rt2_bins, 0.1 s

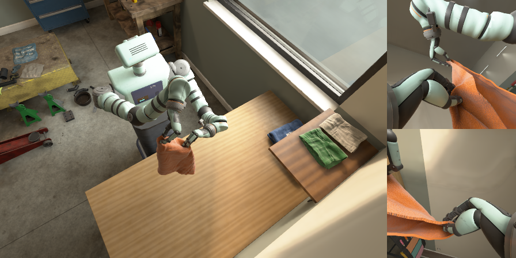R 539 -84 655, 12 -78 -62, 98 1 18, 0, tips 11 31 105, 21 42 106, 1 42 106. L 541 5 520, 20 -90 -38, -8 37 -93, 5, tips 15 -26 105, 18 -51 108, 4 -38 97. Base. Camera 869 -167 1342, -41 26 -88, 49 87 3

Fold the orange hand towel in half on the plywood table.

0 128 128 128 128 128 128 253 128 128 128 128 128 128 128 128 128 128 128 128 128 128 128 248 128 128 128 128 128 128 128 128 128 128 128 128
